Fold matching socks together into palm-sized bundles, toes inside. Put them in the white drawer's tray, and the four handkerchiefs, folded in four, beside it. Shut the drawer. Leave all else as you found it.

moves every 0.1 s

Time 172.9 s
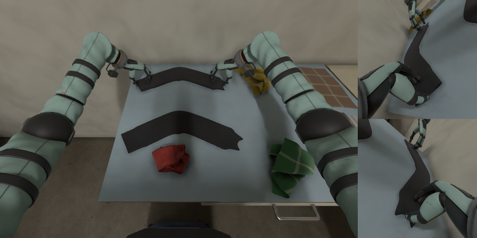C555 R543606373500600501416499554034t513516604i518562606m503563605e579570291 L460606373502600501415502448034t513484604i518437605m504437605e425573292 E500538

R500504498501500501500 L500504498501500499500
R500503498 L500503498
R500502498500500501500 L500502498500500499500
R500501499500500501500 L500503498
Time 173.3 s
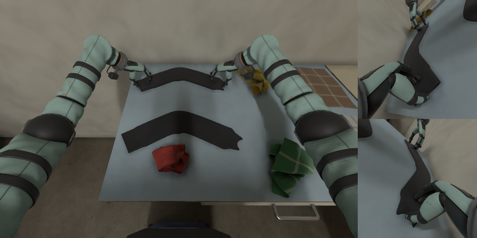C555 R543607373498600502416497554034t513516604i518562606m503563605e579571291 L460607374503600501415503448034t512484604i518437605m504437605e425574292 E500538

R500501499 Lt500501500
Ri500501499 Lm499500501
Lt501501501
Rt500502500i500498500m500498500 Lt501499501i500502501m500502501
Rt500504500i500497500m500499500 L500502499t501495500i500503500m500501500
R498501500t501513497i500491499m500496499 L501503500t502484497i500511498m500505499
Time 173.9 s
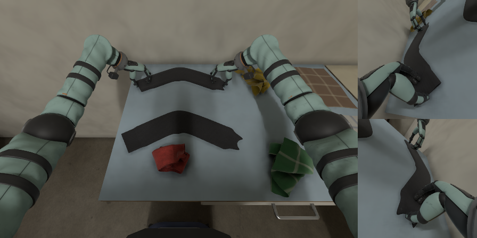C555 R543607374498600502416497554032t513517604i518561605m503562605e579571291 L460607374503600501415503448032t512483605i518439606m503438605e425574293 E500538

R498501501t502525493i500484496m500493498 L502503500t503472491i500518495m500510497
R498501501t503532488i499479494m500489497 L502502500t504469488i499520493m500512496
R498500500i499483494m501490497 L501501500t503477489i499516494m500510497
R498499499t502515493i500488495m500492498 L501500499t502486494i499512496m500507499
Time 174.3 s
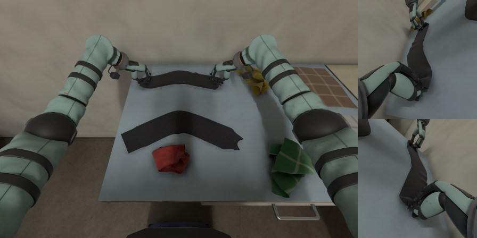C555 R542607374498600502416497554000t514537599i517549603m504551602e577571291 L461608374503600501415504448000t514463599i517450602m503449602e426574293 E500538

R498498499t502515493i500487495m500494499 L502500499t502485493i500513495
R498498500t502516493i500486495 L502500500t502484493i500514495m501505499
R498499500t502517492i499484494m500496500 L502500500t502483491i500516494m501506498
R498499500t502517491i499483493m500495499 L502500499t502482491m501506498
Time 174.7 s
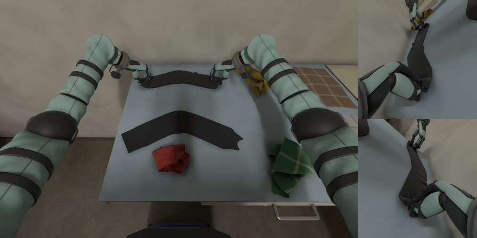C555 R541607374498600502416497554000t514539600i519549604m503548602e577570292 L462607375503600501415504448000t514463600i518451604m504452603e427573293 E500538

R498499500t502519490i498482493m501494499 L503501499t502481490i499517493m500507498
R498499499m501494498 L503501499t502480490i498518493
R498499499t502520490i496483493m501494498 L502501499m500507497
R498500499t501521489m500493498 L501501499t502479489m500507497
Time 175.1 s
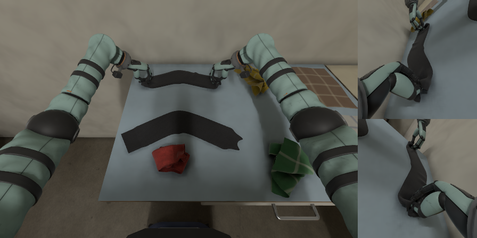C555 R540607375498600502416497554000t514539601i520547604m504546603e575570292 L463607375504600501415504448000t512463601i515451604m504453603e428572294 E500538

R498500499i494483492 Li500519491
Rt503522488i498480491m500493497 L500501499m500508497
Ri499480490m500492496 Lt505478488
Li498519491
Rt504523487i498480490 Lt503478488
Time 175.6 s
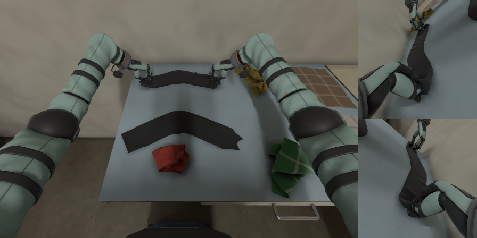C555 R540607375498600502416497554000t513539601i518547605m503546603e575569292 L463607376504600501415504448000t513462601i520453604m503454604e428572294 E500538

R500497498 L500497497m501508496
R500490497 L500491496t504477488i497519491
R499481495 L500482495
R499472492 L501472492t504477487m501509496
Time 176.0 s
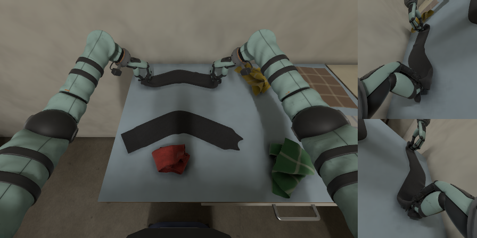C555 R540603374498600502416497554000t513539602i519547605m502546603e577569291 L463604374503600501415503448000t513462602i519452605m503454604e426572293 E500538

R499470489i497479489m502492496 L502470489i497520490
R498472488t504523486 L501472489t504477487
R499476488 L501476488
R499479487 L501478486i497521490
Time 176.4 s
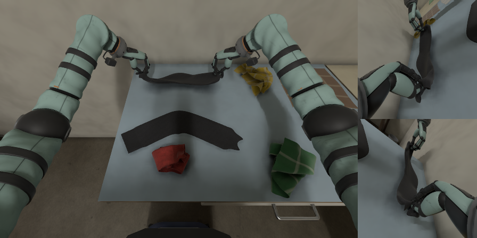C555 R539592370498600502416497554000t514539602i519547605m504546604e582567291 L464592370503600502415503448000t513462602i519452605m503454604e423571293 E500538

R499480484 L500480484
R500480480 L500480481
R500481478 L500482478t504476486m501510495
R500484477 L500485477
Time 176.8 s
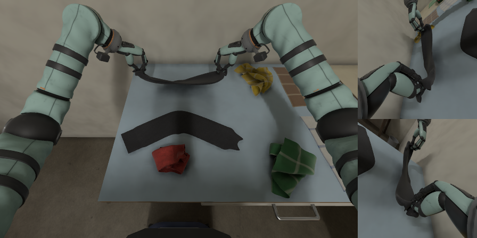C555 R539583362498600503416497554000t514539602i519547605m505546604e588566288 L464584363503600502415503448000t513462602i519453605m504454604e417572291 E500538

R500489477 L499489477
R500494477 L499493477
R499497475 L500497475e490510491
R500498472 L500498472e489511490
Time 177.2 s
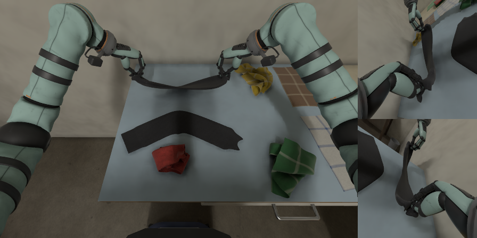C555 R539581352498600503416497554000t514539602i519547605m505546604e596567284 L464581352503600502415503448000t513462602i519453605m505454604e411575287 E500538

R500498469 L500498469e487510489
R500499468 L499499468
R500499470 L500499470
R500499472 L500499473
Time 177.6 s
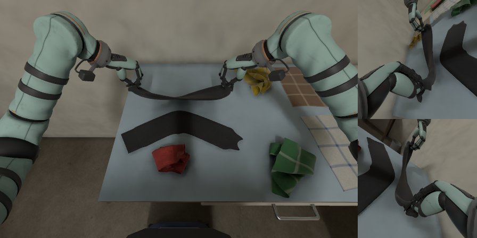C555 R539581339498600503416497554000t514539602i519547605m505546604e604569278 L464581339503600502415504448000t513462602i519453605m505454604e404579282 E500538

R500499478 L500499478
R500499485 L500499484
R500499491 L500499491
hold
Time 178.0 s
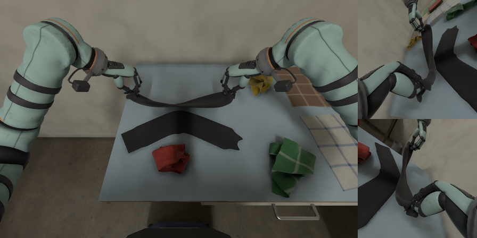C555 R539581332498600502416497554000t514539602i519547605m505546604e607569275 L464581333503600502415503448000t513462602i519453605m505454604e400579279 E500538

hold
hold
hold
hold
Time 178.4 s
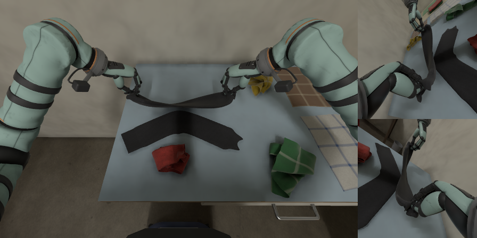C555 R539581332498600502416497554000t514539602i519547605m505546604e607569274 L464581332503600501415503448000t513462602i519453605m505454604e400579279 E500538

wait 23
L499499498
R500503497 L499504497
R500509495 L500509495
R500513493e499514494 L500513493
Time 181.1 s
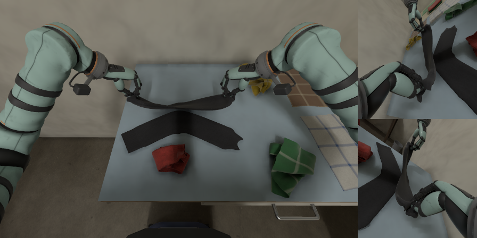C555 R539583331498600502416497554000t514539602i519547605m505546604e608570273 L464583331503600501415503448000t513462602i519453605m505454604e399581278 E500538

R500516491 L500515491e503517491
R500514490 L500514489e502516490
R500511488 L500511488
R500508486 L500508486
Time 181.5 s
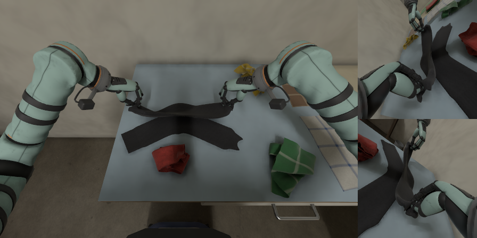C555 R539590327498600502416497554000t514539602i519547605m505546604e609576269 L464590327503600501415503448000t513462602i519453605m505454604e399587273 E500538

R500508484 L500508484
R500507483 L500507484
R500507483 L500507484
R500507485 L500507485
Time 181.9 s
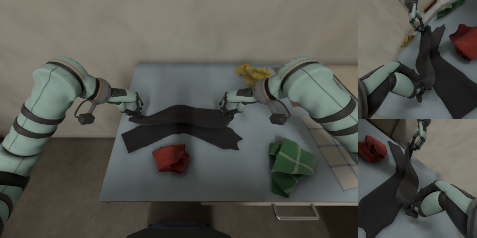C555 R539594320498600502416497554000t514539602i519547605m505546604e612578265 L464594321503600501415503448000t513462602i519453605m505454604e396590268 E500538

R500507486 L499507486
R500508487 L499508486
R500509487 L500509487e501511489
R500509487 L500510488e502512489
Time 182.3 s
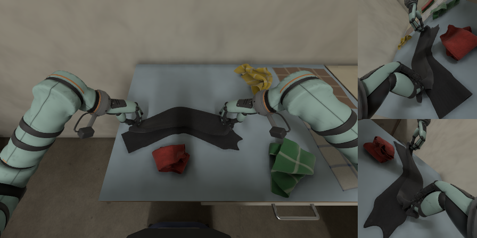C555 R539598315498600502416497554000t514539602i519547605m505546604e614581260 L463598315503600501415504448000t513462602i519453605m505454604e395594263 E500538

R500510488 L500510487
R500510488 L500510488
R500509489 L500509489
R500508490e499510492 L500508490
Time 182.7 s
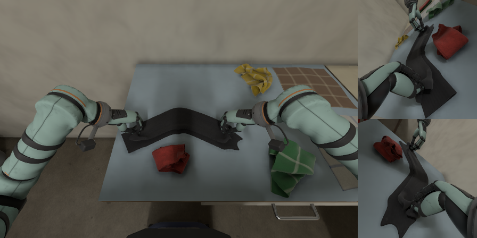C555 R539603310498600502416497554000t514539602i519547605m505546604e615584256 L463603310503600501415503448000t513462602i519453605m505454604e394598258 E500538

R499507492 L500507491
R499505494 L500505494
R500503496 L500503496
hold
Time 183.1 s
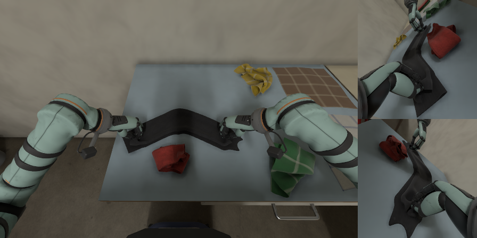C555 R539606308498600502416497554000t514539602i519547605m505546604e615586254 L463606308503600501415503448000t513462602i519453605m505454604e394600255 E500538

R500499498
hold
hold
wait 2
R500499500
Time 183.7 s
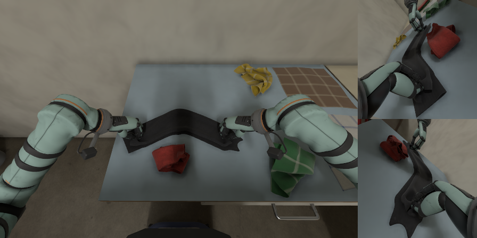C555 R539606307498600502416497554000t514539602i519547605m505546604e615586253 L463606308503600501415503448000t513462602i519453605m505454604e394600255 E500538

L500499500
R500499500
hold
hold
R500499499
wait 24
R500499497500498500500 L499500498501502500500
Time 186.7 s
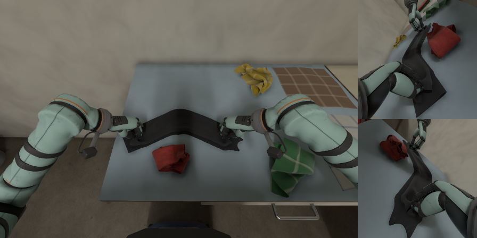C555 R539606308498600502416497554000t514539602i519547605m505546604e615586254 L463606308503600501415503448000t513462602i519453605m505454604e394600255 E500538

R501500495500496501500 L498500496501504499500
R501500495501495501500 L499500495501504499500
R501500495501496501500 L499500495501504499500
R501500496
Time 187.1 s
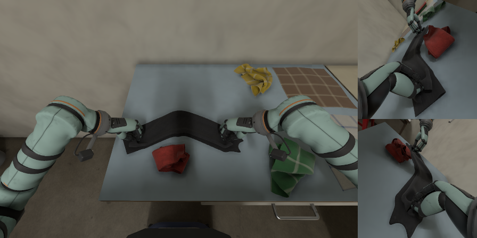C555 R539607306496600503413495548000t514539602i519547605m505546604e616587252 L463607307505600503412505453000t513462602i519453605m505454604e394601253 E500538

R501500498500499500500
R500500499
hold
hold
R501500499t502519490i497483492m499494497 L499500498t503480490i497517492m499508496
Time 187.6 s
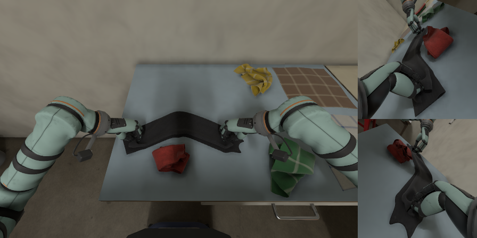C555 R539607306496600503412495547000t514539602i519547605m505546604e616587252 L463607306505600503411506454000t513462602i519453605m505454604e394601253 E500538

R501500498t500505498i498492497m499499500 L498500498t501493498i498508497m499502499
R502500498t499492502i498502500m499504501 L497499498t499507502i498499500m499496501
R502500498t499491503m500504502 Lt499508502i498499500m499497501
R502500498t499486503i499506500m500508502 L498500499t500513502i499495499m499493500
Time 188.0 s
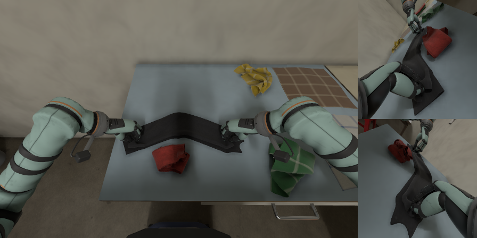C555 R540607305496600503412495547002t513534603i518549605m503548604e616586251 L462607306505600503411506454003t513467604i518451606m504452605e393600253 E500538

R502500498t500491502i499504500m500505501 L497500498t500508501i499497499m499497500
R503500499t500489501i499508500m500509501 L497500498t500508500i500492499m500491500
R502500499t500495500i500504500m500506501 L498499498t500503500i500495500m500494501
R502500498t500490500i500508500m501510501 L498499499t500508500i500491500m500490500
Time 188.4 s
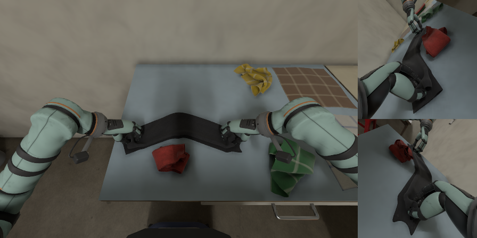C555 R541607305496600503412495547018t513524605i517555605m503554605e617586250 L461607305505600503411506454017t513475604i517445604m503445605e392600252 E500538

R502499498t500494499i500505500m501507500 L498499499
R502499498t500490499i500509500m501511500 L498499498t500510500i500491500m500491500e502503499
R502500498t500496499i500506500m500508500 L497499498t500508500m500493500
R502500498t500497500i500508500m500510500 L497499498t500510500i500493500m501492500
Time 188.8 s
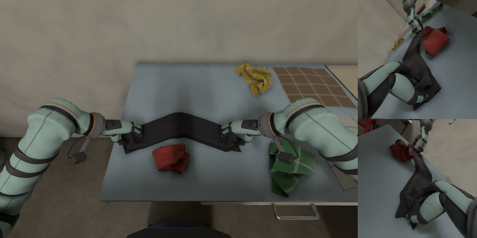C555 R542607304496600503412495547035t513516604i517563605m504563605e618586249 L460607305505600503411505454033t513482604i517437605m503437605e392601251 E500538

R502499498t500499500i500507499m500509500 L498500498t500510500i500497500m501493500
Rt500499501i500506500 L498500498t500510500i500500501m501494500
R501499498 L498499498m500497501
R501499499m499502500
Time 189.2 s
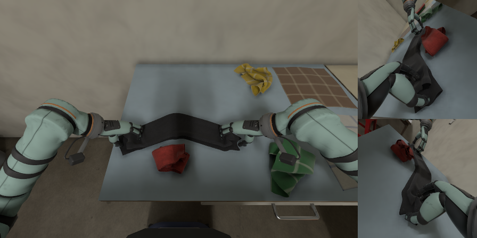C555 R543607304496600503412495547044t513514604i518570605m504571605e618585248 L459607304505600503411505454045t513489604i517434605m504430605e391600250 E500538

Ri500499500m499500501 Lt500503501m499501501
R500499499i500497500m499498501 L499500499i501501500m500502501
Ri500496500m500497501 Lt501501501m500503500
Ri500495501m500496501 L499499499t501500501m500503500
Rm500495500 L498495499m500503500
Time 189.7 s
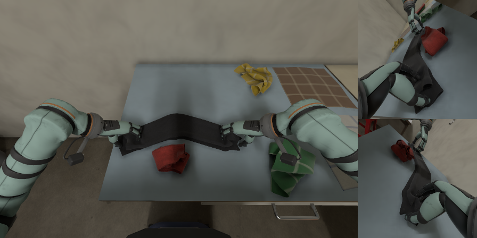C555 R543607304496600503412495547041t513514605i518567605m503569606e618585248 L459606304505600502411505454042t513489605i518436605m504433606e391600250 E500538

Ri500496500m500495500 L497489498t500499500m500503500
Ri500496500 L495485496t500498500
Rm500496500 L494483495t500497500i499500500
L491484494t500497500
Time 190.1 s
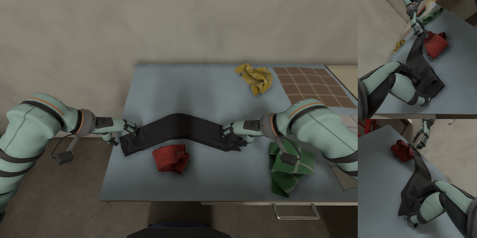C555 R543607304496600503412495547038t513514605i518564606m503564605e618585248 L457600303505600503411505454040t513488605i518436605m504435606e388596251 E500538

L487486493e490491496
L485488492e490493492
L484490491e490492490
L487492492e491493491
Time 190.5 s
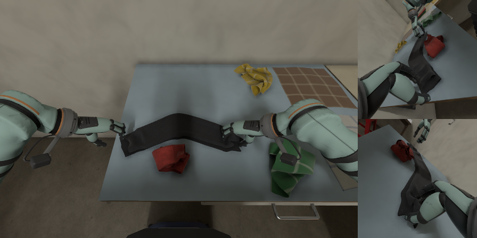C555 R543607304496600503412495547037t513514605i518564606m503563605e619585248 L450596300505600503411506454038t513486605i517436605m504435606e383592248 E500538

Rm501500500 L491494494e494495495
L495496497e497497498
Ri501500499 Le500499500
Rm500501499
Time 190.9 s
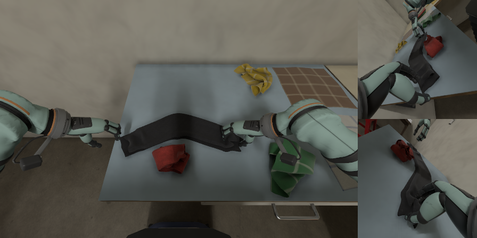C555 R543607304496600503412495547037t513514605i518564605m504564605e619585248 L448595299505600503411506454038t513486605i517436605m504435606e381591246 E500538

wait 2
Rm500501500
R500501500i500501501m500501501
R500502500
R500502500i499501501
R500503501m499501501
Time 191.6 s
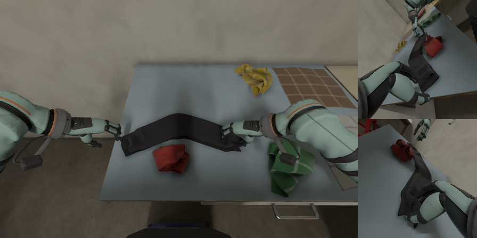C555 R543607304496600503412495547037t513514605i518564605m504564605e618586248 L448595299505600503411506454038t513486605i517436605m504435606e381591246 E500538

hold
Rm499502501
Rt500500499i500502500
Rt500501499i499500500m500501501
Rt500503500i500498500m500500501
R499503501t500508499i500495499m500498500
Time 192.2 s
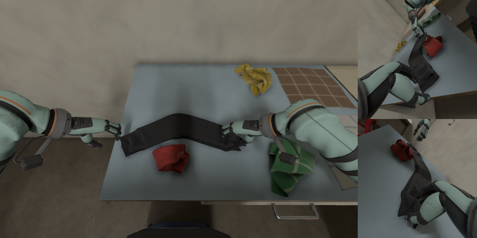C555 R543607305496600503412495547035t513515604i518563605m503563605e618586248 L448595299505600503411506454038t513486605i517436605m504435606e381591246 E500538

R498503501t501516497i500490498m500496499
R499502501t502526492i499483496m500492498
R499502501t502524492i499483496m500492498
R499502501t502522491i500483495m500491498
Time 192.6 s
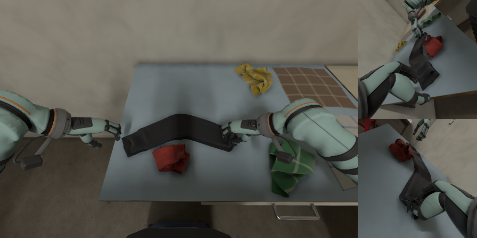C555 R541607305496600503412495547002t514537599i517550603m503554602e618586249 L448595299505600502411505454038t513486605i517436605m504435606e381591246 E500538

R499501500i500487495m500493499
R498501500t501509497i500489497
R498501501t501510497
R498501501i499488497m501497500
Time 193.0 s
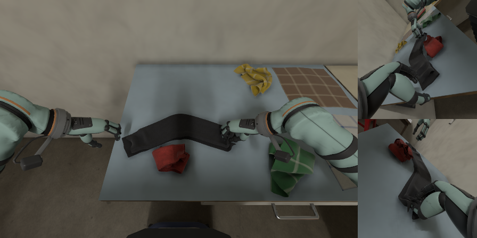C555 R541607306496600503412495547000t515538600i518549604m503549602e617586250 L448595299505600503411505454038t513486605i517436605m504435606e381591246 E500538

R497502501t501515493i499485494m501495499
R497502501t501514493i499485494
R498502501t502518491i500483492m500494498
R498502501t502519490i500482492m500494498
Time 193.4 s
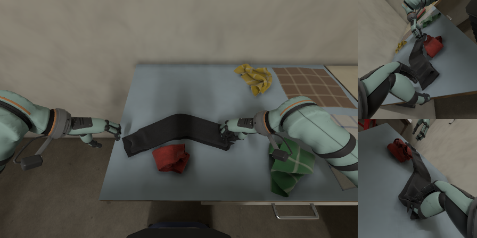C555 R540607306496600503412495547000t515538600i519549604m504547602e616587251 L448595299505600503411505454038t513486605i517436605m504435606e381591246 E500538

R497502501
R497502500t501520490i498481492m500494498
hold
Rt503520489i501480491
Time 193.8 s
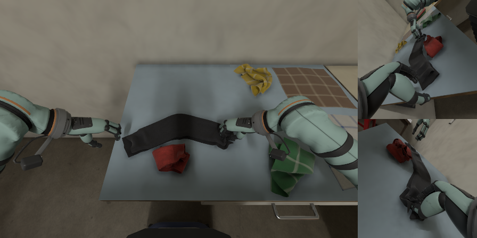C555 R539607307496600503412495547000t513538601i514549604m503545602e616587252 L448595299505600503411506454038t513486605i517436605m504435606e381591246 E500538

Rt503521489m501494498
Ri502479491
Rt502522488
R499500499i499479490m500494497
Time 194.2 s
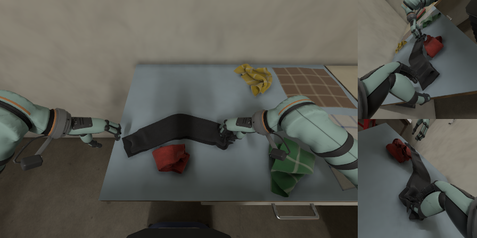C555 R539607307496600503412495547000t514537601i516549605m504545603e616587252 L448595299505600503411506454038t513486605i517436605m504435606e381591246 E500538

R498497500499499499500i500478490m500494497
R497492501499499498500t502523487e497496510
R496485501499499498500e497492514
R495482500499498498500i500478489m500493497e497488516
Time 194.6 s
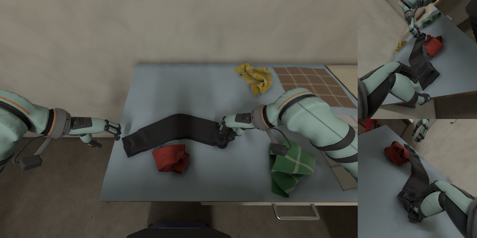C555 R537603307499600501411498546000t514537602i517549605m504544603e615584256 L448595299505600502411505454038t513486605i517436605m504435606e380591245 E500538

R494482501499498497500t503524487e496488517
R494484502499499498500
R493488502499499498500i499477489
R492490502499498497500
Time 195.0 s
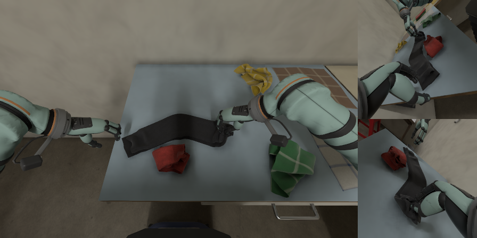C555 R534597308503600500410503544000t515538602i518549606m504544603e613579263 L448595299505600502411505454038t513486605i517436605m504435606e381591246 E500538

R490490502499498497500t502524486
R488489503499499498500t502525486m501493497
R487490503498499498500
R487491504499498497500i497476488
